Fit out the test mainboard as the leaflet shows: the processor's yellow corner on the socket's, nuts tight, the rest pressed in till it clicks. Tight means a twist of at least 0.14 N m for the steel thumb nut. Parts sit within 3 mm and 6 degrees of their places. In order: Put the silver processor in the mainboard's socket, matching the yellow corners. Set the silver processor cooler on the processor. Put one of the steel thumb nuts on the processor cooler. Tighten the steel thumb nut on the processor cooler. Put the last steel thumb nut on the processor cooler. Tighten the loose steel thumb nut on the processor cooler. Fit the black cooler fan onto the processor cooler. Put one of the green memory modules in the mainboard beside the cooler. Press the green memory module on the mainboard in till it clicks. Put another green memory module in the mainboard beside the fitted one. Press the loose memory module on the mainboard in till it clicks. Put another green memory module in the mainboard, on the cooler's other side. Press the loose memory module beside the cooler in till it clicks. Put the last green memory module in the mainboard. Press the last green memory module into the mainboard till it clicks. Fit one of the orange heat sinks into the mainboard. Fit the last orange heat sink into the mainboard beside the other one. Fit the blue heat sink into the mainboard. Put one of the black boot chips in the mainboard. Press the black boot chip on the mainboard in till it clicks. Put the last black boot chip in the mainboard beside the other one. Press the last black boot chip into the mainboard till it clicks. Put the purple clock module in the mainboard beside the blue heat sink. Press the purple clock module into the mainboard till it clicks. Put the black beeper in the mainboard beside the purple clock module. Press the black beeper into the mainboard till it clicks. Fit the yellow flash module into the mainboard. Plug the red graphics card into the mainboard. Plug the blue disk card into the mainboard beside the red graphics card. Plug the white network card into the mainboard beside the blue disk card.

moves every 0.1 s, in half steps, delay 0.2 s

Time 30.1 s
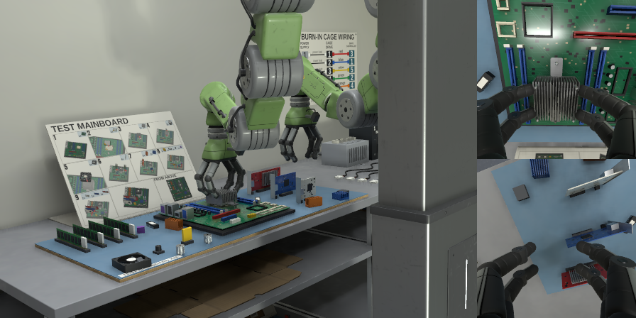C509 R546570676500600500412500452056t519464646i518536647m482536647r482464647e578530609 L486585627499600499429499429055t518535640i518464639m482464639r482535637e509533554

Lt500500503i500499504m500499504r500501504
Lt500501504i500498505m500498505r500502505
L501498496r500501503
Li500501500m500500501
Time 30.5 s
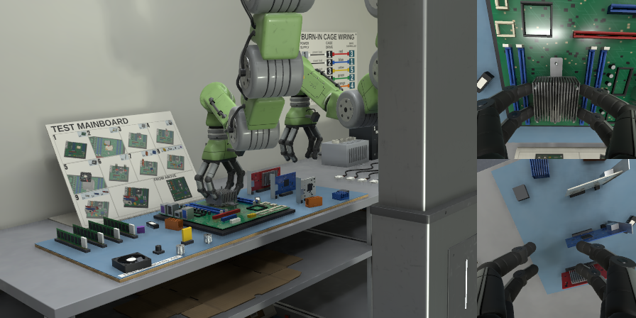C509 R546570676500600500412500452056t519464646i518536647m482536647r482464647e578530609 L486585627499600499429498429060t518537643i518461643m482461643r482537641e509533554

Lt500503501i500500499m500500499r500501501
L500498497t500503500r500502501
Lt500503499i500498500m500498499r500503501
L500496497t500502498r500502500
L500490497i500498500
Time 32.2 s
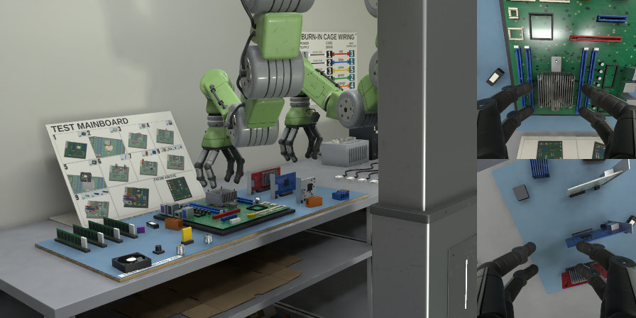C509 R546570676500600500412500452056t519464646i518536647m482536647r482464647e578530609 L486577627499600499429499429068t518542644i518458644m482458644r482542644e509531555

L499488466500512500500t500489488i500511488m500511488r500489488
L499492438500524500500t500492492i500510493m500510493r500490493
L497498408499544499500t500496497i500508498m500508498r500492498
L495500384499564499500t500498500m500505500r500495500
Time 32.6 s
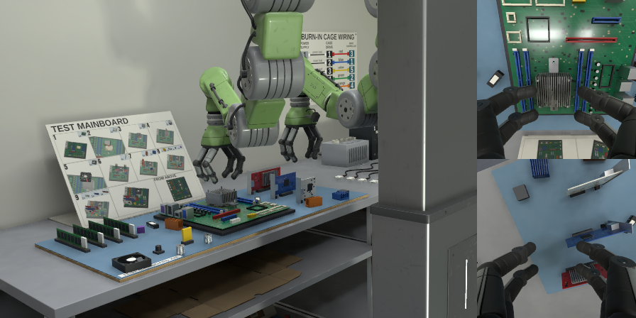C509 R546570676500600500412500452056t519464646i518536647m482536647r482464647e578530609 L486575624498600499427498432047t518532634i518469633m482469633r482531633e509532552

L495502373499578499500t500496500m500503500r500497500
L496502374499584499500t500498501i500501500m500501500r500499500
L496502377497586500500t500498498i500506498m500506498r500494498
L496504380497588500500t500497500i500501500m500501500r500499500
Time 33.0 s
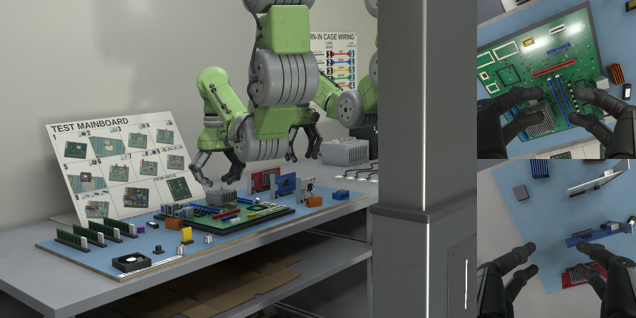C509 R546570676500600500412500452056t519464646i518536647m482536647r482464647e578530609 L485575603499600501406499467035t518527631i518476631m482476631r482524631e512537534

Re499502501 L495514381497588500500e543482403
L495526378497586500500
L498544393497576500500
L500560417497560500500i500499500m500499500
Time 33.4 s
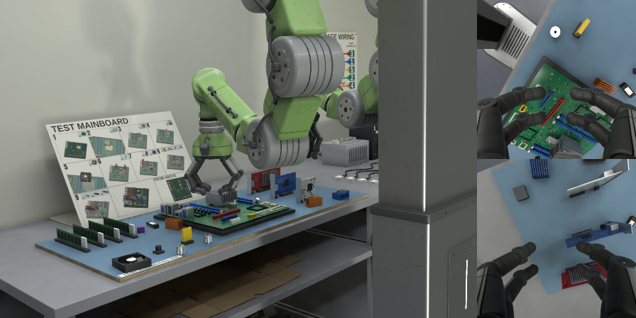C509 R546570676500600500412500452056t519464646i518536647m482536647r482464647e578530610 L484576578500600501404499528029t518523631i518478630m482478630r482522630e520536513

L499562449497542500500
L498552476499524501500
L498534493500512500500
L501518499
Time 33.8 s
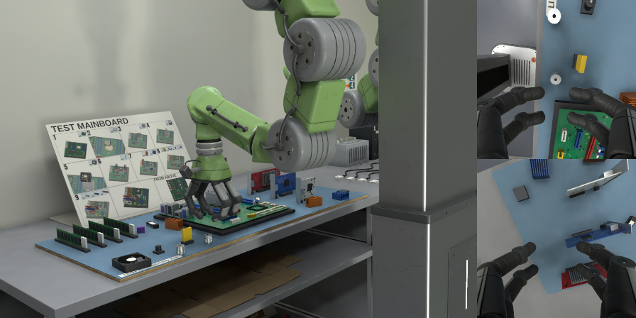C509 R546570675500600500412500452056t519464646i518536647m482536647r482464647e578530610 L484587561500600500426500567029t518523631i518477631m482477630r482523631e529536500

L503508497
hold
hold
hold
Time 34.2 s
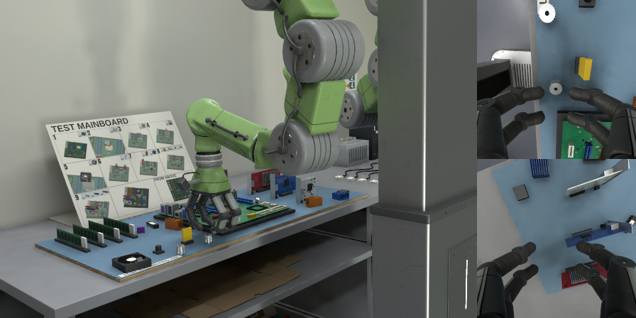C509 R546570676500600500412500452056t519464646i518536647m482536647r482464647e578530610 L484592560501600500429500571030t518523631i518477631m482477630r482523631e530537499

hold
hold
hold
L500500500
hold
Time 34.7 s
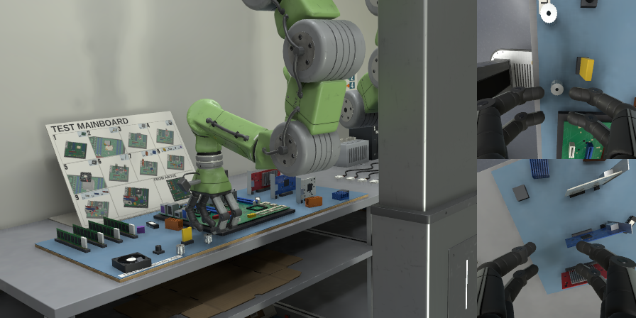C509 R546570676500600500412500452056t519464646i518536647m482536647r482464647e578530610 L484592560500600500429500571030t518523631i518477631m482477630r482523631e530537499

hold
L501500499e499514501
L501508499e500516500
L501516499e501510499
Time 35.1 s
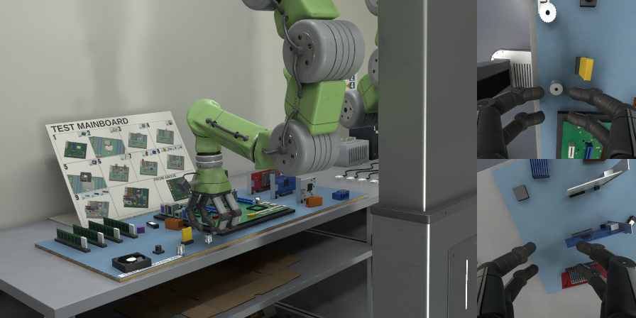C509 R546570676500600500412500452056t519464646i518536647m482536647r482464647e578530610 L484592560500600500429500571030t518523631i518477631m482477630r482523631e530537499

L501518499
L501516499
L501510499
L501506499
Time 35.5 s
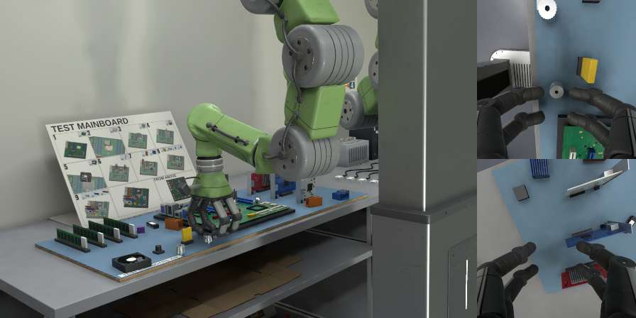C509 R546570676500600500412500452056t519464646i518536647m482536647r482464647e578531610 L484595560500600500429500571030t518523631i518477631m482477630r482523631e530539499

hold
hold
hold
Lt500495499i500505500m500505500r500495500
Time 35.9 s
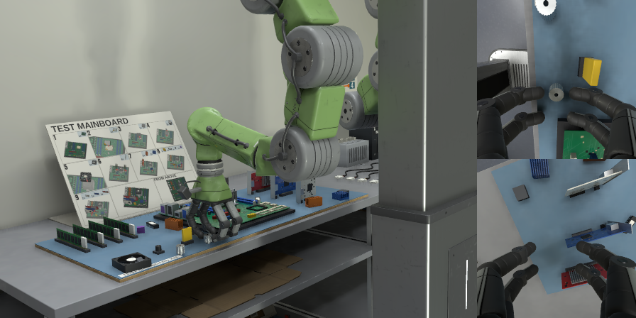C509 R546570676500600500412500452056t519464646i518536647m482536647r482464647e578531610 L484596560500600500429500571030t518523631i518477631m482477630r482523631e530539499

hold
Li500505500m500505500r500495500
Lt500497500i500505500m500505500r500495500
Li500505500m500505500r500495500
Lt500498500i500505500m500505500r500495500
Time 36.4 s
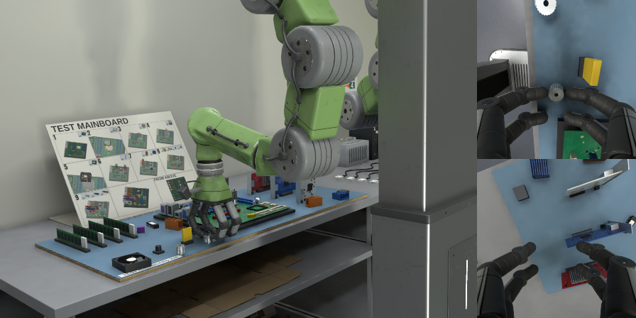C509 R546570676500600500412500452056t519464646i518536647m482536647r482464647e578531610 L484596560500600500429500571020t518518630i518482631m482482630r482518631e530539499

Lt500497500i500505500m500505500r500495500
Lt500501500i500501500m500502500r500498500
Lt500498498i500505497m500503498r500496498
Lt500495496i500509494m500507495r500493495
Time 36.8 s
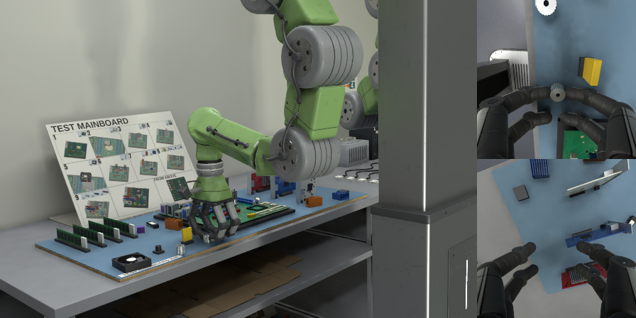C509 R546570676500600500412500452056t519464646i518536647m482536647r482464647e578531610 L484596560500600500429500571014t518516631i518486631m482488631r482512631e530539499

Lt500492496i500512493m500510494r500490494
hold
Lt500492497i500513494m500507497r500493497
Lt500492497
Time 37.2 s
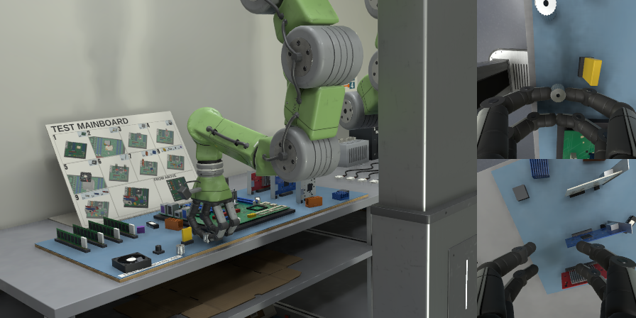C509 R546570676500600500412500452056t519464646i518536647m482536647r482464647e578531610 L484596560500600500429500571012t518515629i518487630m482493627r482506627e530539499

L500496497
L501490499t500492496
L501476501500506500500
L504458507500516500500
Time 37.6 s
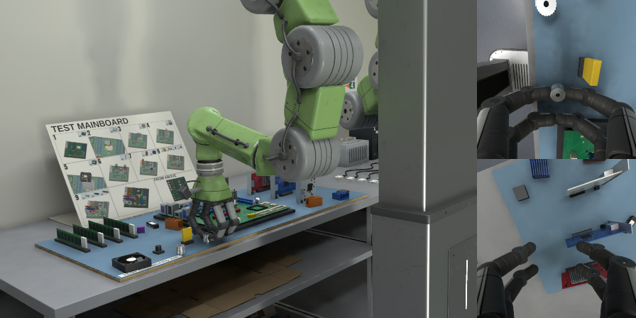C509 R546570676500600500412500452056t519464646i518536647m482536647r482464647e578531610 L484596560500600500429500571011t518515630i518487631m482494627r482506627e530539499

L508444527500534500500
L515438556500556500500
L523446580500572500500
L526462594500582500500
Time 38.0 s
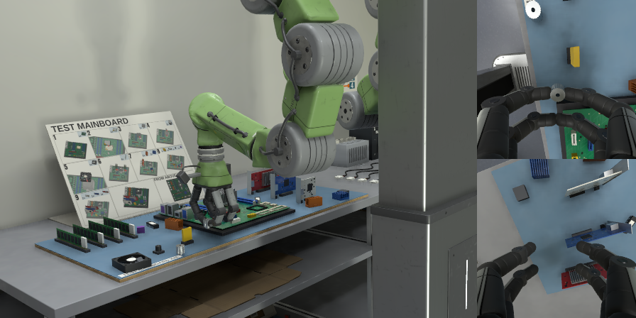C509 R546570676500600500412500452056t519464646i518536647m482536647r482464647e578531610 L485587564500600500442500582011t518515630i518487631m482494627r482506627e528537500

L527480598500586500500
L529490597501586499500
L529496597501586499500
L529500600503586500500
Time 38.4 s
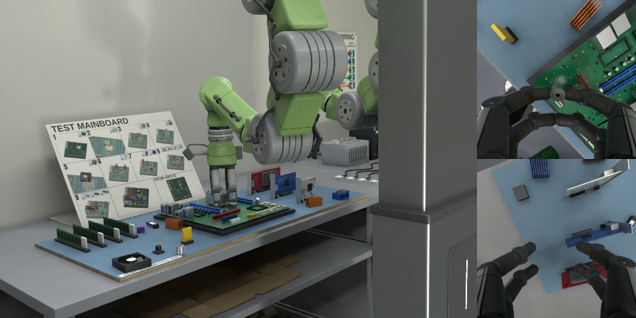C509 R546570676500600500412500452056t519464646i518536647m482536647r482464647e578531610 L490580584500600499498501600011t518515630i518487631m482494627r482506627e520534513

L528504601503580500500
L527510596503570500500
L521516576501552499500
L514520549504532498500
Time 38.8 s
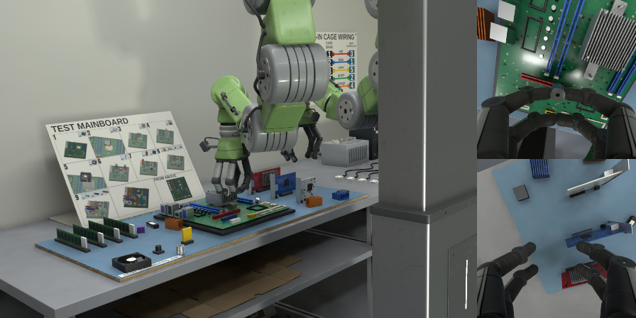C509 R546570676500600500412500452056t519464646i518536647m482536647r482464647e578531610 L496581605500600499554501584011t518515630i518487631m482494627r482506627e516531530

L506520525504516498500
L502516507503506500500
L499508499i500514492
hold
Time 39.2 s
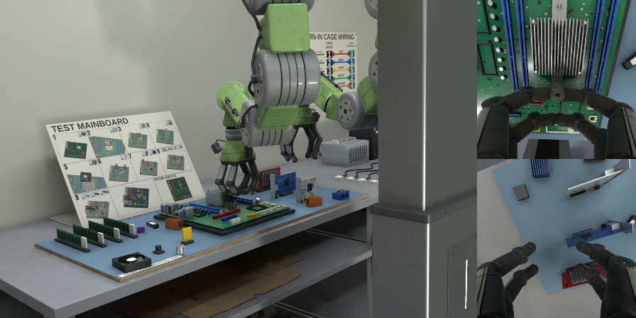C509 R546570676500600500412500452056t519464646i518536647m482536647r482464647e578531610 L499585615500600499570501571011t518515630i518487631m482494627r482506627e515530539

hold
hold
L500502497501500501500
L500502494503500503500
L500502494503500503500
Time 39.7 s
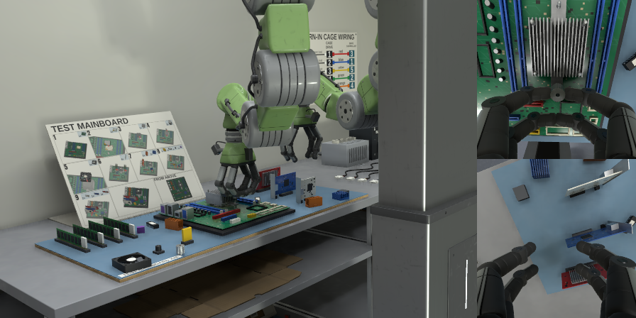C509 R546570676500600500412500452056t519464646i518536647m482536647r482464647e578531610 L499586615500600500571500571011t518515630i518487631m482494627r482506627e515530540

L500502497
L500506497
L500508497
L499506499
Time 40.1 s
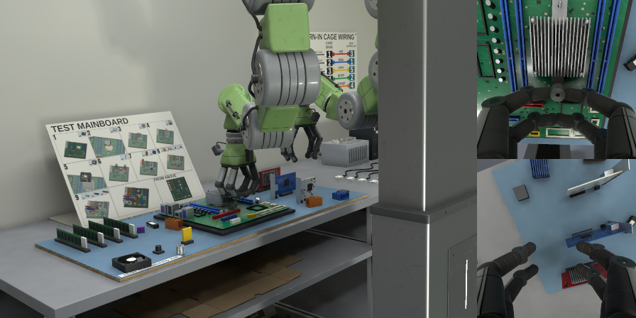C509 R546570676500600500412500452056t519464646i518536647m482536647r482464647e578531610 L499587614498600501571501571011t518515630i518487631m482494627r482506627e516531538

L499504499
L500502497
hold
hold
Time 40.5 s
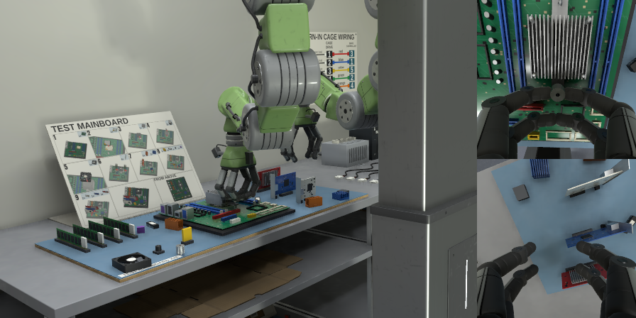C509 R546570676500600500412500452056t519464646i518536647m482536647r482464647e578531610 L498588614498600501571501571011t518515630i518487631m482494627r482506627e516531538

hold
L501502499
L501504499
hold
L500500497
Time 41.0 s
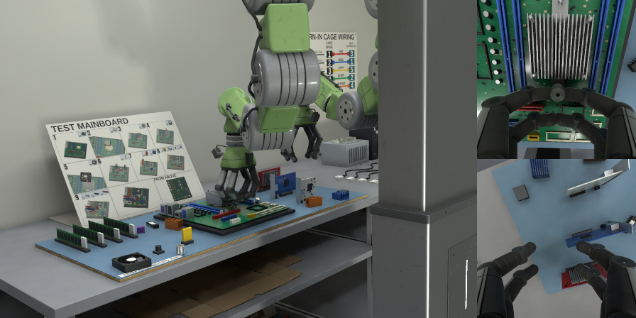C509 R546570676500600500412500452056t519464646i518536647m482536647r482464647e578531610 L499589614498600501570501571011t518515630i518487631m482494627r482506627e516531538

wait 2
Lt500496498i500508496m500503498r500497498
Lt500500501i500501500m500501500r500499500
Lt500501500i500499500m500499500r500501500
Lt500502500i500498500m500498500r500502500
Lt500502500i500498500m500497500r500503500
Lt500503500i500498500m500497500r500503500
Lt500505499i500495499m500491501r500510501
